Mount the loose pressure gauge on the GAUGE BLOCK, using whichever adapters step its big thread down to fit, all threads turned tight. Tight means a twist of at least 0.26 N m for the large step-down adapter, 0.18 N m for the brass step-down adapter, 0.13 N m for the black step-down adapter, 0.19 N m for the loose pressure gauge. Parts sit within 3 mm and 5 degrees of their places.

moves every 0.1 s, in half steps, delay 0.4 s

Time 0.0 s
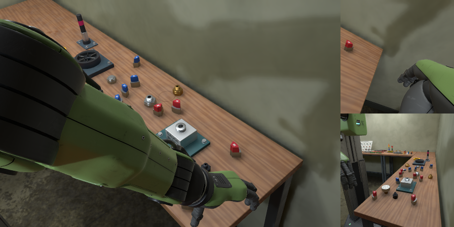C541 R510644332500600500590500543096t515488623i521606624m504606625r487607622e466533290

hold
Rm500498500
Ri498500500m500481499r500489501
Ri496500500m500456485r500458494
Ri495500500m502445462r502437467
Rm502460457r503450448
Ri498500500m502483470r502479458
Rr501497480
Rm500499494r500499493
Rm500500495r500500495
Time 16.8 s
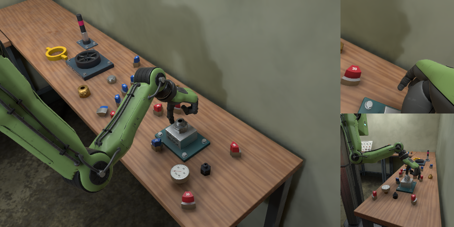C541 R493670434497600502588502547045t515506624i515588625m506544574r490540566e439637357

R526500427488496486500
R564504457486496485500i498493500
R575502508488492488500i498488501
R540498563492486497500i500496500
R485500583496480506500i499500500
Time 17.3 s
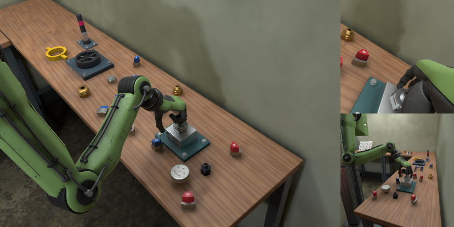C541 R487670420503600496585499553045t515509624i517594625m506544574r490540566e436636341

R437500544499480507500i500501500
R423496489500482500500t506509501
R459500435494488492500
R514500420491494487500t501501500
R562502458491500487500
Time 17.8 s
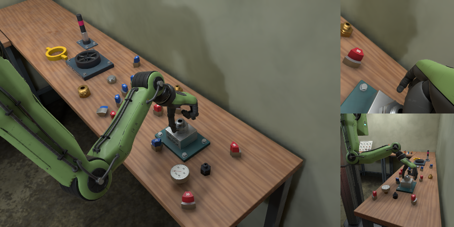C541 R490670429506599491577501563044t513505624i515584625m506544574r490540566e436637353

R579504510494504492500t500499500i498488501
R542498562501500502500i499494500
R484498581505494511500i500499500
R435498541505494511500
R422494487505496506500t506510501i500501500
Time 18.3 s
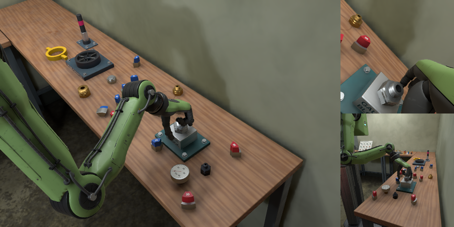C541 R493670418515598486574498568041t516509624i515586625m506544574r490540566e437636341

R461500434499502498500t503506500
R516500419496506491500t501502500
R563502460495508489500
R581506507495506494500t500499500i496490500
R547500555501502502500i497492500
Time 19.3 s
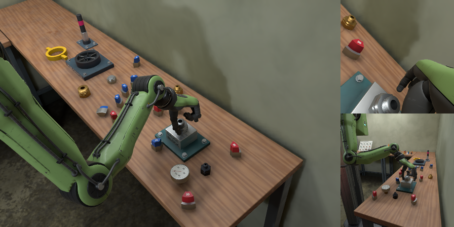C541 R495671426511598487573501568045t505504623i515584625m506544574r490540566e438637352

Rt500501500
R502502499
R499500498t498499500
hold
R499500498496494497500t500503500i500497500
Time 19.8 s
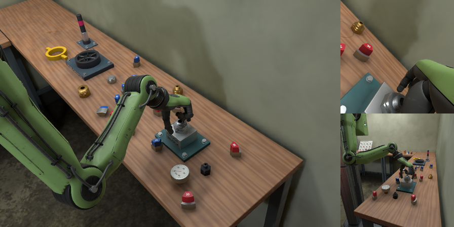C541 R490670423512599488573500569039t517510625i515584625m506544574r490540566e436637347

R498500501493486495500t501508500i501492500m500500498r500500498
R496502502490476489500t500502500i500497500m499500500r500500499
R496500502488470486500t500498500i500502500m500500501r500500501
R496500500488468484500m500500501r500500501
R494500501489468483500
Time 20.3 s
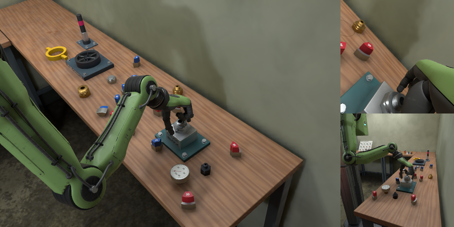C541 R490670423514598486570500572035t515512625i515581625m506544574r490540566e436637347

R494502501489468483500
R496502500489468483500
R496502500491470482500
R496502500494474483500
R496502500496482488500
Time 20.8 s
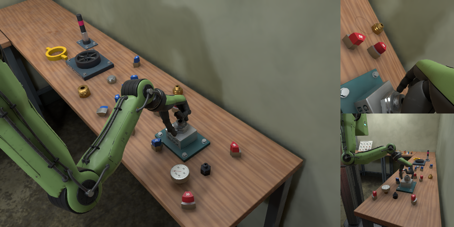C541 R490670423533593483547500588038t515511625i515583625m506544574r490540566e433638344

R498500501
hold
hold
hold
Rt500505500i500496500
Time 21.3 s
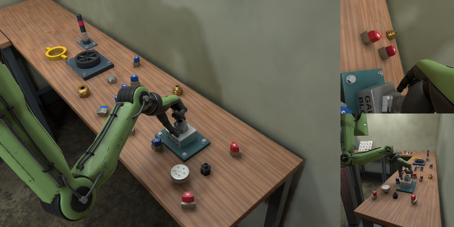C541 R490670423547587486529500596038t515511625i515583625m506544574r490540566e431638341

Ri500495500
Rt500505500i500495500
R500500500501502502500t500504500i500495500
Rt500504500i500495500
Rt500504500i500495500
R500500500498502501500t500504500i500499500
Rt500504500i500501500
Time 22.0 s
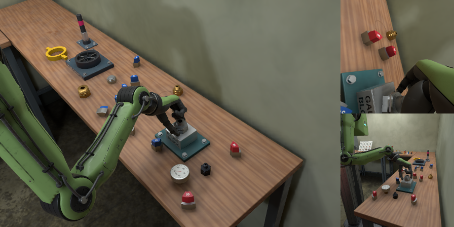C541 R490670423546588486529500596031t515515625i515578625m506544574r490540566e431638341

R500500500501502502500t500504500
R500500500501504502500t500503499i500495499
R502498499504510507500t500510498i501488498m500500498r500500498
R503498501506518513500t501517496i502481496m500500497r500500497
R504498500508526516500t502519495i502479495m500500497r500500497
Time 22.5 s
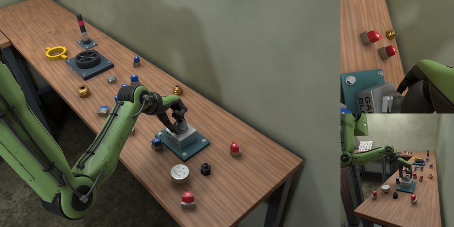C541 R490670423545588485531500595024t515520625i515575626m506543574r490540566e431638342

R504498500509530518500t503520495m500500497r500500497
R505498497509532518500m500500497r500500497
R505496497511532517500t507521495m500500497r500500497
R507496496510532515500t509520495m500500497r500501497
R506496495512534514500
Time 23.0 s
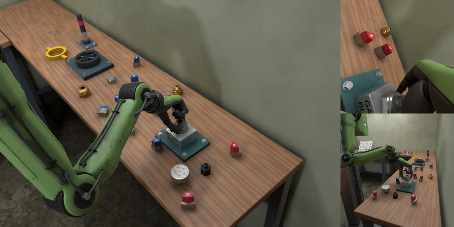C541 R490671423536592484542499591022t513522624i516573625m506544571r490540563e433638344

R506498495512534514500t510521495i501481496m500500497r500501497
R506498495513534513500
R505498493512530512500t513521495m500500497r500501498
R505498493509524509500
Rt518522495m500501498r500501499
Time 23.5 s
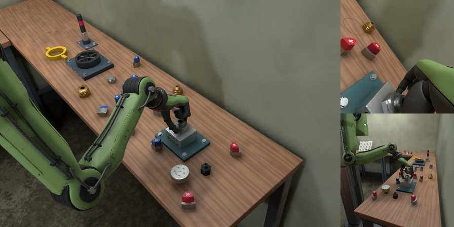C541 R490670424516598486567499574022t509522624i517573625m506544567r490541559e436637347

R505498493499508503500
hold
hold
R505494493498506501500t514517497i499486497
R504484496501508502500t505506500i499495499
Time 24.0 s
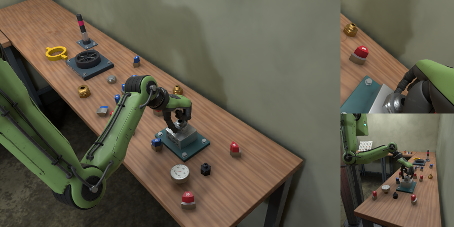C541 R490670424507599492579499561022t505522624i518572625m506544563r490543556e436637347

R504452509502510504500t500499500i500501500
R506424530504510503500t500498500i500502500
R504430567505498502500t500498499i500503500
R501468593504486504500t504493500i499505500m500499505r500498504
R500492609504480504500t507494501i498503500m500499506r500499505
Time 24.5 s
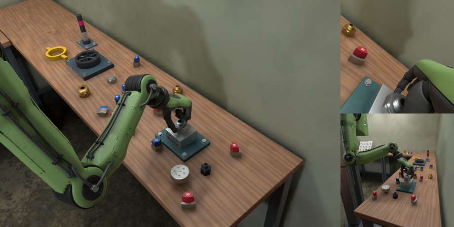C541 R490669424506600492581500559024t505521624i518573625m506545563r490543556e436637347

R501500611504480504500t507497501i498502500m500500506r500499505
R500504609506480504500t505500500i498501500m500500506r500499506
R500504609506482504500m500500505r500499505
R498510610506484504500m500500504r500499504
R499514612506484504500t501500500
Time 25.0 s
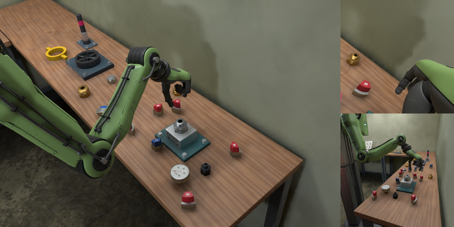C541 R490659445502600496576500565031t511514624i517578625m506544568r490541560e438636366

R499524607504486504500
R499532598504490504500
R499540570504494504500
R500542540
R501528515
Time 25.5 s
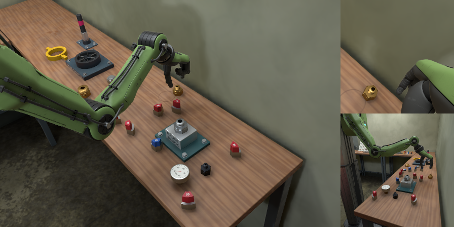C541 R489661474499600501565500576031t515515624i515578625m506544574r490540566e438629390

R500510504
hold
R500500500502500499500
hold
hold
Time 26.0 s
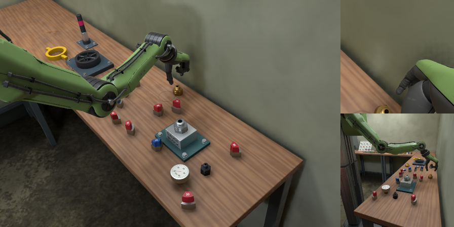C541 R489669487496600502562501579031t515515624i515578625m506544574r490540566e439621403

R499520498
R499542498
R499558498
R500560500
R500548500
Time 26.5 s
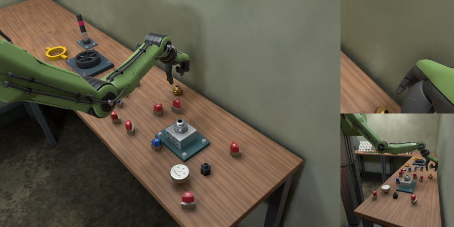C541 R489669487496600503562500578031t515515624i515578625m506544574r490540566e439621403

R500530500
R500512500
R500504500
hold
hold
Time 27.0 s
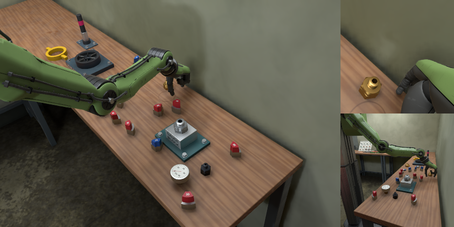C541 R489683487496600503562500579031t515515624i515578625m506544574r490540566e439620403

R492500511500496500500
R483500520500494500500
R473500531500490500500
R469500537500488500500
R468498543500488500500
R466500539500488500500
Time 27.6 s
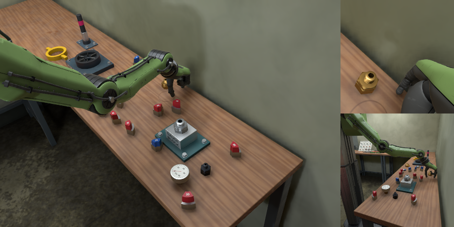C541 R488684487496600503561500579031t515515624i515578625m506544574r490540566e439620404

R473500531500490500500
R481500520500494500500
R492500511
hold
hold
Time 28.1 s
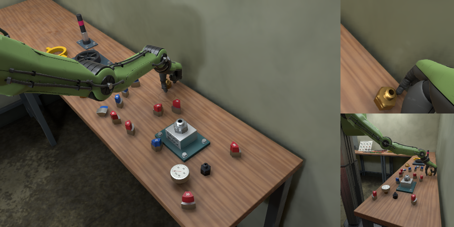C541 R480684496496600503553500585031t515515624i515578625m506544574r490540566e438614412

R500498500
hold
hold
Rt500504500i500496500
Rt500505500i500495500
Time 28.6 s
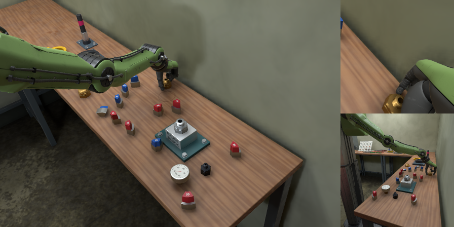C541 R478684499495600503551500586031t515515624i515578625m506544574r490540566e438611415

Ri500495500
Rt500504500i500495500
Rt500499500i500495500
Ri500495500
Rt500504499i500496499
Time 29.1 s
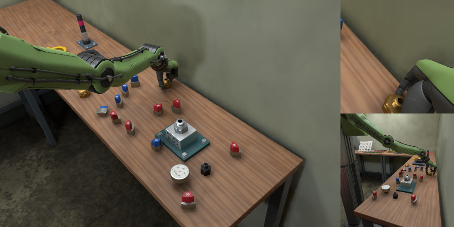C541 R478684499495600503551500586026t515518624i515574625m506544574r490540566e438611415

Rt501511498i501493498m500500497r500500497
R500498500t501508499i501497499
R500490500t501508499i501495499m500500497r500500497
R500476500m500500497r500500497
R500448500500498500500t500506500i500493499m500500497
R498424496m500500497r500500497
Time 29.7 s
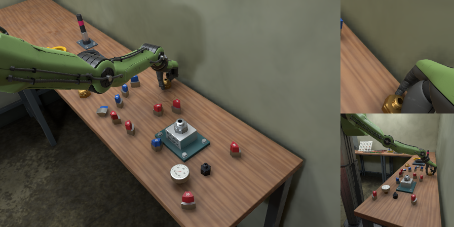C541 R478684499495600503551500586022t515520624i515570625m506544572r490540564e438611415

R497418484500500500500t500507499m500500497r500501497
R495428467500502500500t501509498i501492498m500500497
R494442447500506500500t501510498i501490498m500500497r500501498
R491452433500508500500t501511498i501489498r500501498
R490468416500510500500t501513498i501487498m500501498
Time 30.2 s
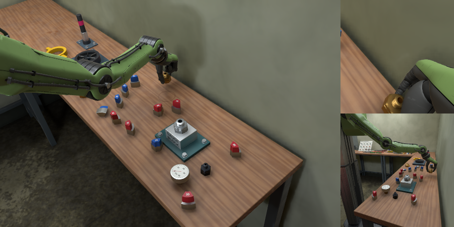C541 R478672498496600503550500586022t515520624i515571625m506544568r490540560e435617410

R490478407500512500500t501514497i502487497r500501499
R488488399500514500500t501515497i502485496r500501499
R488492399500516500500r500501499
R487498397498518501500
R489498401498518501500
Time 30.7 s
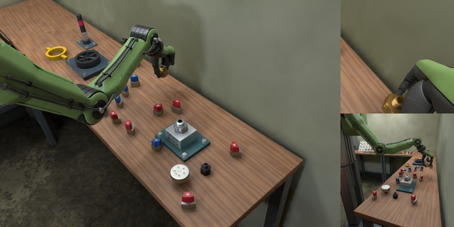C541 R476661484496600503555500584021t515521624i515570625m506544564r490542557e431627399

R491500422500514500500
R495500449500510500500
R498500474
hold
hold
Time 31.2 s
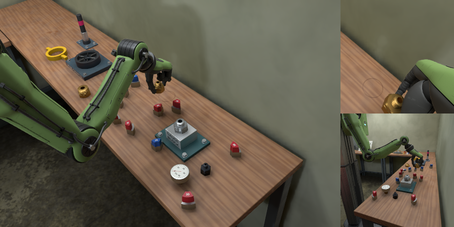C541 R474659458496600504566500575021t515521624i514570625m506545563r490543556e427637378

hold
B500500499
B500500489
B500500472
R502498499500500500500 B500500453
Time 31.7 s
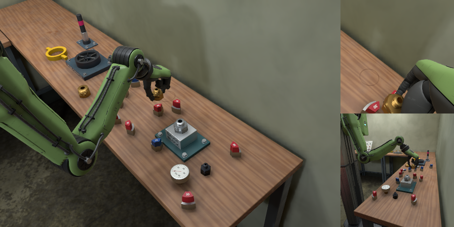C541 R473659451496600504570500572021t515521624i514570625m506545563r490543556e427639371

B500500442
R500498496 B500500439
B500500446
R498500501 B500500460
B500500480
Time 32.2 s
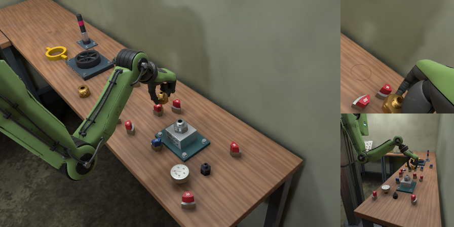C541 R479659443497600504574500567021t515521624i514570625m506545563r490543556e427639367

hold
R499498503
hold
hold
R500498500
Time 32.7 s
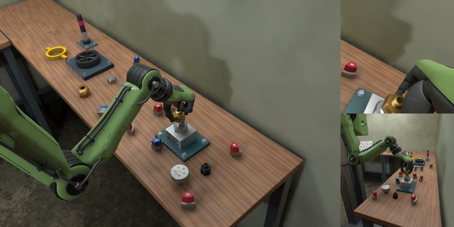C541 R491659422497600504584500554021t515521624i514570625m506545563r490543556e427639356

hold
hold
hold
R500502500
R502506499
R502510499
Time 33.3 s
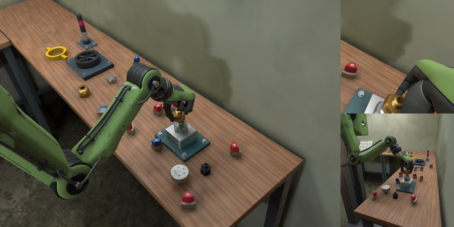C541 R491659423497600504584500554021t515521624i514570625m506545563r490543556e427639356

R502510499
R500510500
R500510500
R498508501
R500508500
R500506500t500515497i503486497
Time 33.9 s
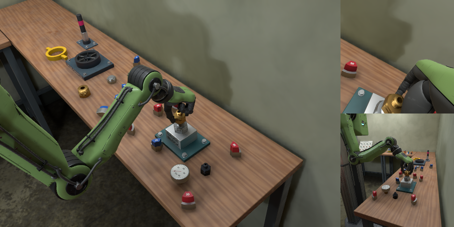C541 R491661423497600504584500554021t515521624i514570625m506545563r490543556e426639356

hold
hold
R510500515497494499500t500508498i501492498
R520498531495488498500t500501500i499499500
R522498545496486497500t501501500i499503500
